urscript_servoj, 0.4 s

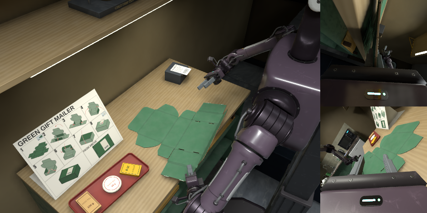R joints 27 69 -64 72 -20 69 75, 449 -310 162, 26 95 -18, 66 -31 -68, 50. L joints 21 49 -109 81 54 29 -26, 317 110 35, 56 -82 -14, 26 2 96, 3. Torso joints 874. Base. Camera 64 793 1076, 37 -63 -68, -87 -50 -1
servoj([0.4629, 1.2051, -1.1218, 1.2608, -0.3405, 1.2046, 1.3067]) # right
rq_move(139) # right
servoj([0.3654, 0.8552, -1.9035, 1.4119, 0.9361, 0.5130, -0.4616]) # left
rq_move(249) # left
set_torso([0.874])
set_base([0.000, 0.000, 0.0000])

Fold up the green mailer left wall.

servoj([0.4632, 1.2059, -1.1218, 1.2615, -0.3409, 1.2038, 1.3069]) # right
servoj([0.6806, 1.1462, -1.9122, 1.8419, 0.3696, 0.3053, -0.1160]) # left
rq_move(255) # left
set_base([0.000, 0.000, 0.0005])
